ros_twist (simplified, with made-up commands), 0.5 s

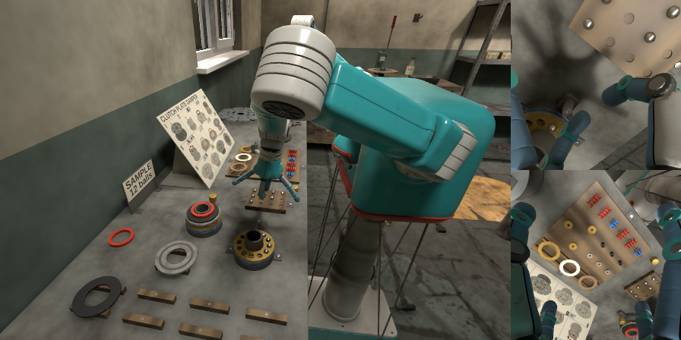R 280 -292 1152, 0 0 -100, 0 100 0, 126, tips 0 -72 123, 71 0 123, 0 71 123, -71 0 123. L 362 129 939, 10 -2 -100, -18 -98 0, 20, tips 0 17 111, 96 0 109, 0 -16 111, -96 0 108. Camera 318 713 1366, 11 -85 -51, -99 -13 1

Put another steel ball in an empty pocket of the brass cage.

right_twist: {linear: {x: 0.000, y: 0.000, z: 0.000}, angular: {x: 0.00, y: 0.00, z: 0.00}}
right_gripper: {position: 0.126}
right_thumb: {thumb_x: 0.000, thumb_y: 0.000, thumb_z: 0.000}
right_index: {index_x: 0.000, index_y: 0.000, index_z: 0.000}
right_middle: {middle_x: 0.000, middle_y: 0.000, middle_z: 0.000}
right_ring: {ring_x: 0.000, ring_y: 0.000, ring_z: 0.000}
left_twist: {linear: {x: 0.020, y: -0.175, z: -0.080}, angular: {x: 0.00, y: 0.17, z: 0.88}}
left_gripper: {position: 0.020}
left_thumb: {thumb_x: 0.000, thumb_y: 0.000, thumb_z: 0.000}
left_index: {index_x: 0.000, index_y: 0.000, index_z: 0.000}
left_middle: {middle_x: 0.000, middle_y: 0.000, middle_z: 0.000}
left_ring: {ring_x: 0.000, ring_y: 0.000, ring_z: 0.000}
